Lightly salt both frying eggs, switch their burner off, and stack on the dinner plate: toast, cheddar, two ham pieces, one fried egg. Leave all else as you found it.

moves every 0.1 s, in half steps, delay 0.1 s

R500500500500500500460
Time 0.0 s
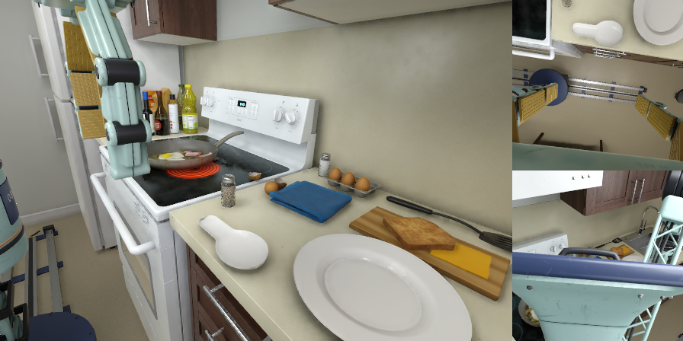C521 R453528321500600500566500425176e374362355

R505500508498500499460
R514498520495498497460
R526494542491496492460
R540490561487496487460
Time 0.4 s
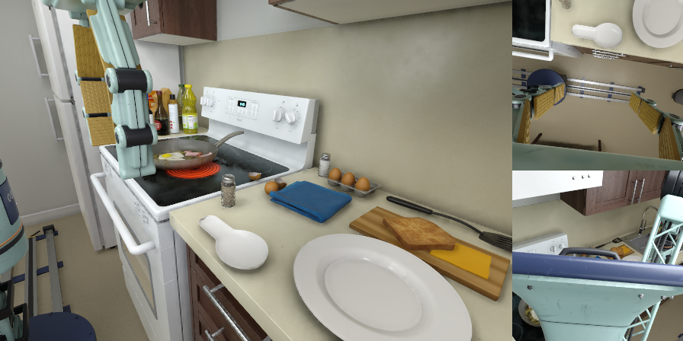C521 R455527324502600498566497425146e374362357

R554488581486496480460
R565486597487494476460
R568486604489494472460
R569486607495494469460
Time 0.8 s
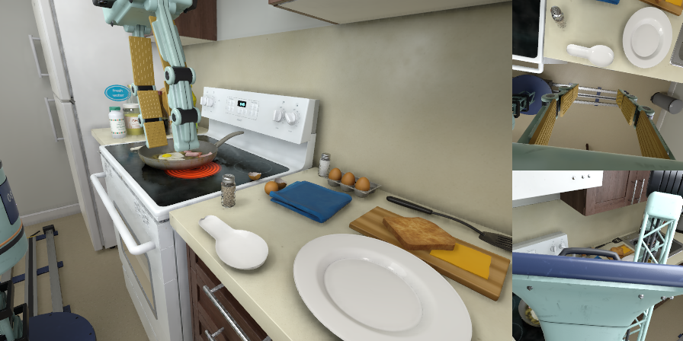C521 R467525342516598487567479429088e372359370

R569484607501494468500
R569484607505494468500
R569488607510494468500
R569488607514494469500
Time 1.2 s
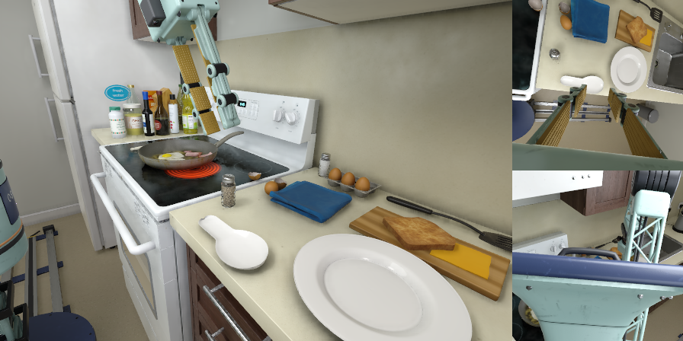C521 R482521366538592486563464432056e370357381

R562488598519494472500
R553492586519494476500
R548494575520494479500
R542496577519496481500
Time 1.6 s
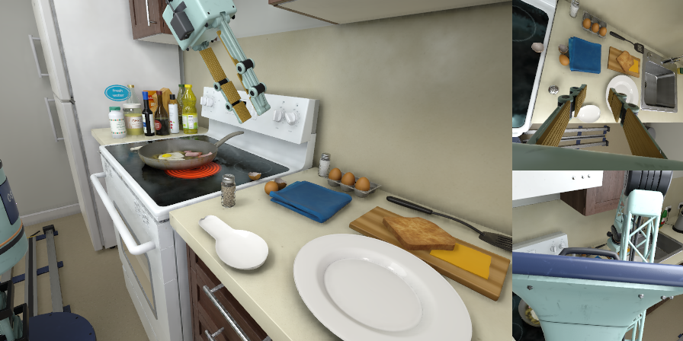C521 R496518385554584497559460429056e372358387

R540498573519496484500
R540496569520494486500
R546496574523494486500
R558492591528494484500
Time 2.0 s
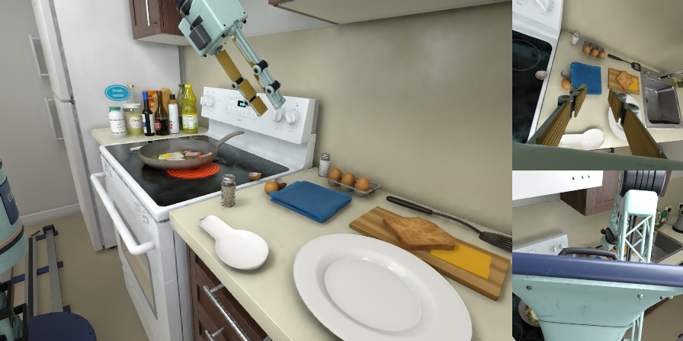C521 R505516401562578509556463426056e376360390

R568488604534492483500
R570486605537490485500
R571486603539488489500
R570486605541486490500
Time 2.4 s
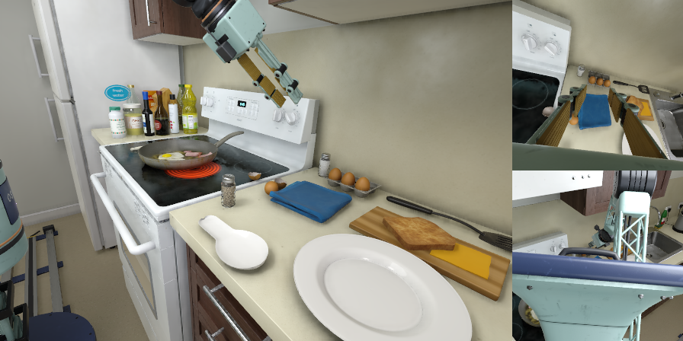C521 R519514424568567529557476421056e385365393

R566486600540486491500
R560486587536486494500
R546490567528488496500
R533494543521492496500
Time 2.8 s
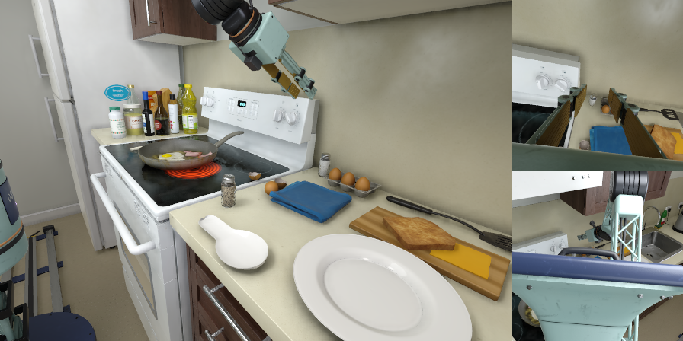C521 R532511445566555550563495423056e398374395

R521496524514494497500
R510498506
hold
hold
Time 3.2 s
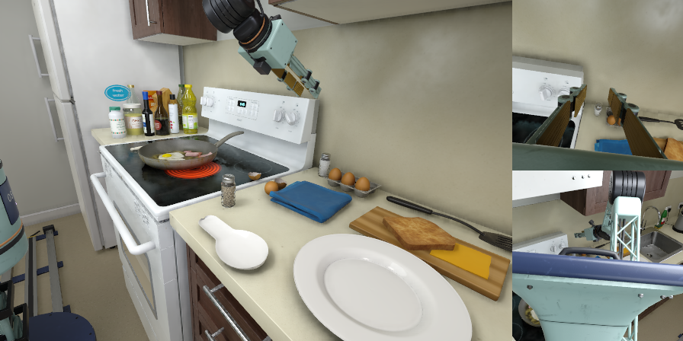C521 R536510450565551557566500425056e404378396

hold
hold
hold
R500504500
R500514500e500514500
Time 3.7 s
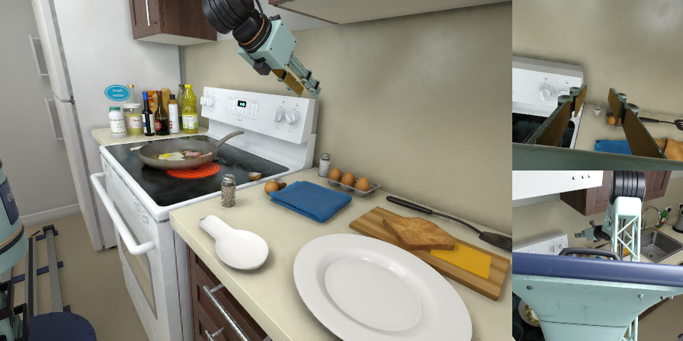C521 R536510450565550557566500425056e404378395

R500526500e500528500
R500536500e500538500
R502542501e503542499
R500550500e507546500
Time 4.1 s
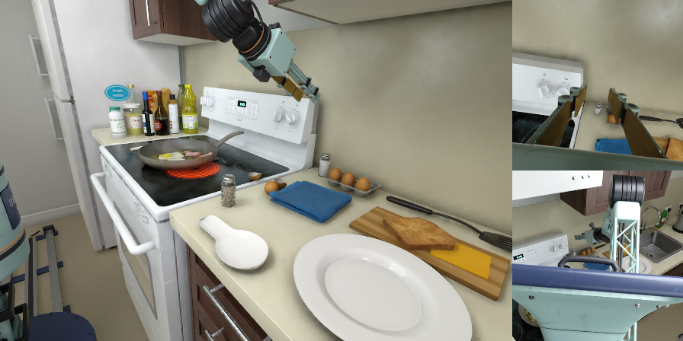C521 R536516450565550557566500425056e404383395

R500546500e504544500
R500544500e503542499
R500538500e500540500
R500540500e500540500
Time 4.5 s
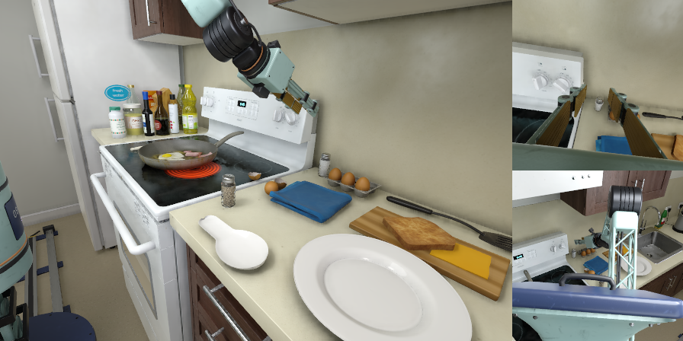C521 R536526450565550557566500425056e405393395

R498540499e500540500
R500540500e500540500
R502540501e500540500
R500538500e498540499
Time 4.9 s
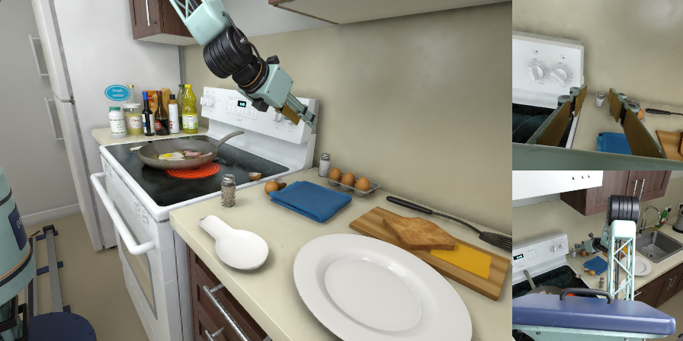C521 R536535450565550557566500425056e405402395

R500540500e498540499
R498540499e500540500
R500540500e500540500
R500540500e500540500
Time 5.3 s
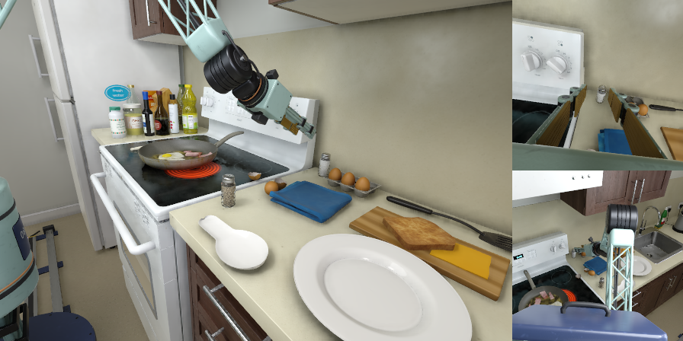C521 R536544450565550557566500425056e405411395

R499538502e500540500
R500538500e500540500
R500540500e500540500
R500540500e500540500
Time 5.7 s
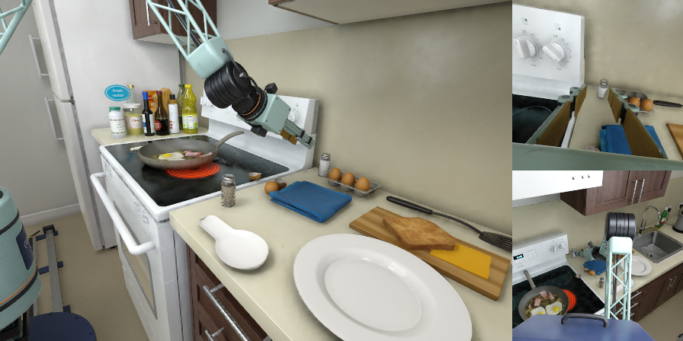C521 R536552450565550557566500425056e405419395

R500538500e498540499
R500530500e494538499
R500522500e494528499
Re497512498
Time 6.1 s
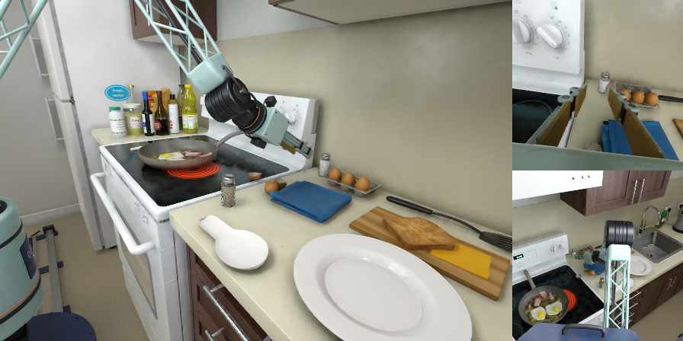C521 R536560450565550557566500425056e405428395

R500502500
hold
hold
hold
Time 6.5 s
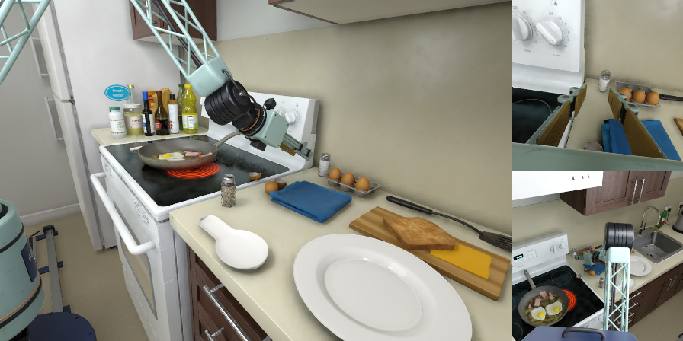C521 R536561450565550557566499425056e404429395

R511506504502502501493
R525514513502504501500
R543526521500506500500
R558530528500508500500
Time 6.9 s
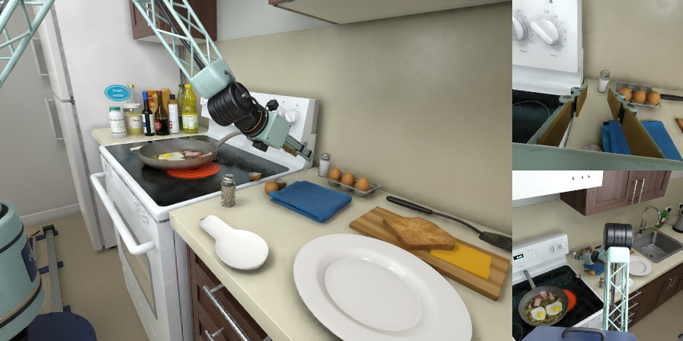C521 R539563451566550556565501424049e406431396

R566534530500508500500
R564532534501508498500
R556526531
R548520529499506497500
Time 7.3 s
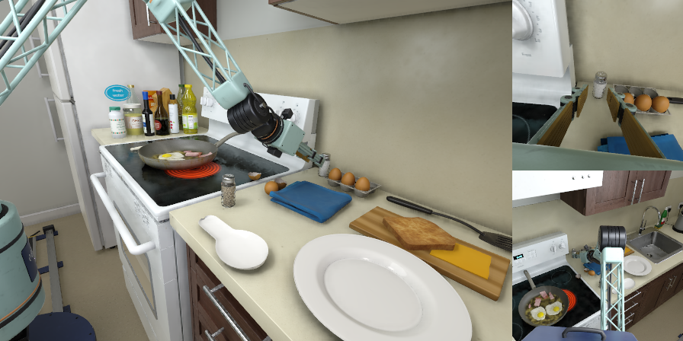C521 R552570458568551553561501421049e415440402

R538516525
R532514524
R526510515
R517504510
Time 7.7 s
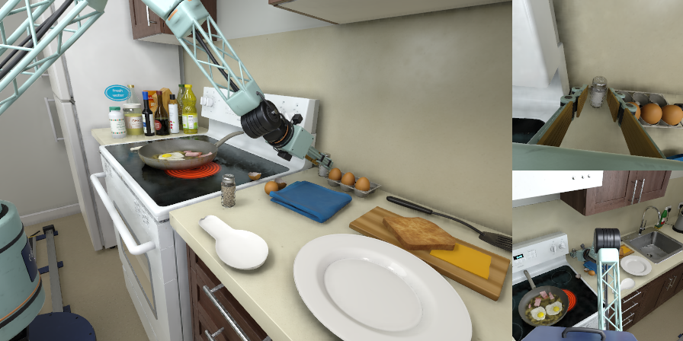C521 R561574464569551552560501420049e421447406

R507502504
R502502501
hold
R500500500500500500477
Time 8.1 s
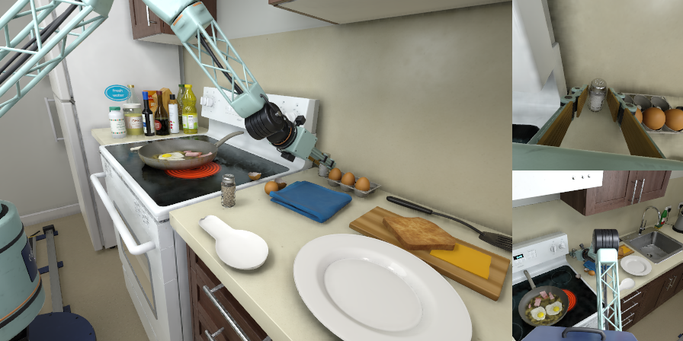C521 R563575465569550552559501420049e422448407

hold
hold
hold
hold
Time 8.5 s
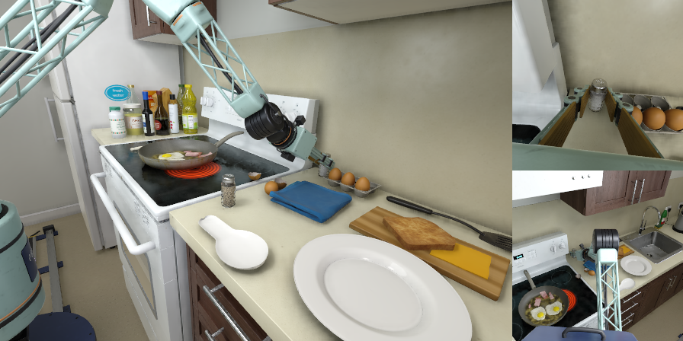C521 R563575465569550552559501420039e422448407

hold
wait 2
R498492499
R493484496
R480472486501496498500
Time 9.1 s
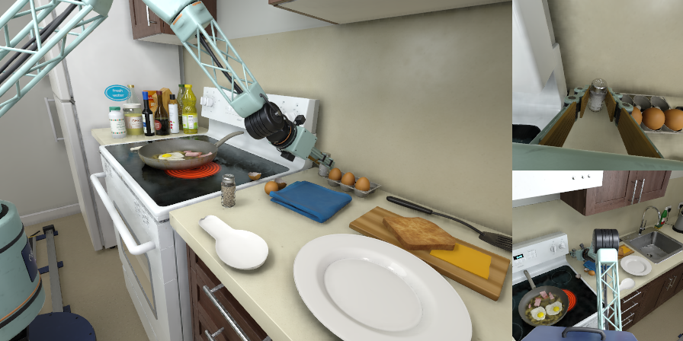C521 R563574465570550552559501420038e422448407

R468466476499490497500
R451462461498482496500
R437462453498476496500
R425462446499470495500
